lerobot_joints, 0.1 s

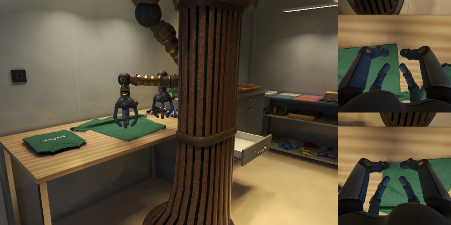R joints -9 -18 -9 128 -3 -111 -28, 369 -134 913, 0 0 -100, 71 71 0, 49, tips 0 -34 179, 34 0 179, 0 34 179, -34 0 179. L joints -102 48 131 129 -34 -93 -87, 369 187 912, 0 0 -100, -70 71 0, 48, tips 0 34 179, 34 0 179, 0 -34 179, -34 0 179. Torso joints 550. Base. Camera -834 1048 1319, 68 -70 -22, -72 -69 0
{"right_j1.pos": -8.6, "right_j2.pos": -17.7, "right_j3.pos": -9.4, "right_j4.pos": 128.1, "right_j5.pos": -3.2, "right_j6.pos": -110.5, "right_j7.pos": -28.5, "right_grip.pos": 25, "right_thumb_x.pos": 0.0, "right_thumb_y.pos": -34.1, "right_thumb_z.pos": 178.8, "right_index_x.pos": 34.4, "right_index_y.pos": 0.0, "right_index_z.pos": 179.0, "right_middle_x.pos": -0.1, "right_middle_y.pos": 34.2, "right_middle_z.pos": 179.1, "right_ring_x.pos": -34.4, "right_ring_y.pos": 0.1, "right_ring_z.pos": 179.0, "left_j1.pos": -102.2, "left_j2.pos": 47.9, "left_j3.pos": 130.8, "left_j4.pos": 129.5, "left_j5.pos": -34.2, "left_j6.pos": -93.0, "left_j7.pos": -87.2, "left_grip.pos": 25, "left_thumb_x.pos": 0.0, "left_thumb_y.pos": 34.1, "left_thumb_z.pos": 179.1, "left_index_x.pos": 34.4, "left_index_y.pos": -0.1, "left_index_z.pos": 179.0, "left_middle_x.pos": -0.1, "left_middle_y.pos": -33.9, "left_middle_z.pos": 179.4, "left_ring_x.pos": -34.2, "left_ring_y.pos": 0.1, "left_ring_z.pos": 179.3, "t1.pos": 550.2, "forward.pos": 0.0, "left.pos": 0.0, "turn_left.pos": 0.0}

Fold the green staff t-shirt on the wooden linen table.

{"right_j1.pos": -8.7, "right_j2.pos": -17.5, "right_j3.pos": -9.6, "right_j4.pos": 127.4, "right_j5.pos": -3.2, "right_j6.pos": -110.0, "right_j7.pos": -28.2, "right_grip.pos": 25, "right_thumb_x.pos": 0.0, "right_thumb_y.pos": -34.0, "right_thumb_z.pos": 178.8, "right_index_x.pos": 34.5, "right_index_y.pos": 0.0, "right_index_z.pos": 179.0, "right_middle_x.pos": -0.1, "right_middle_y.pos": 33.6, "right_middle_z.pos": 179.0, "right_ring_x.pos": -34.1, "right_ring_y.pos": 0.1, "right_ring_z.pos": 179.0, "left_j1.pos": -101.6, "left_j2.pos": 48.4, "left_j3.pos": 131.0, "left_j4.pos": 129.0, "left_j5.pos": -34.4, "left_j6.pos": -92.1, "left_j7.pos": -87.7, "left_grip.pos": 25, "left_thumb_x.pos": 0.0, "left_thumb_y.pos": 33.2, "left_thumb_z.pos": 179.1, "left_index_x.pos": 34.2, "left_index_y.pos": -0.1, "left_index_z.pos": 179.0, "left_middle_x.pos": -0.1, "left_middle_y.pos": -33.6, "left_middle_z.pos": 179.4, "left_ring_x.pos": -33.6, "left_ring_y.pos": 0.1, "left_ring_z.pos": 179.3, "t1.pos": 549.9, "forward.pos": 0.1, "left.pos": 0.0, "turn_left.pos": 0.0}
